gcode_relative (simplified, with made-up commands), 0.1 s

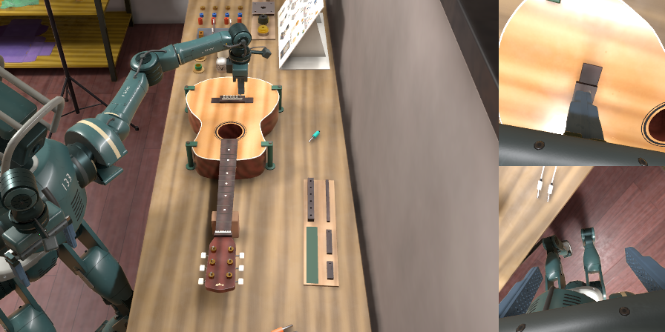R 324 -139 1152, 0 0 -100, 0 -100 0, 110. L 97 774 932, -2 1 -100, 59 -81 -2, 0. Base. Camera 1122 -474 2132, -45 56 -69, 79 61 -2

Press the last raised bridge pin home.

T2 G91 G1 X0.0 Y0.0 Z-0.9
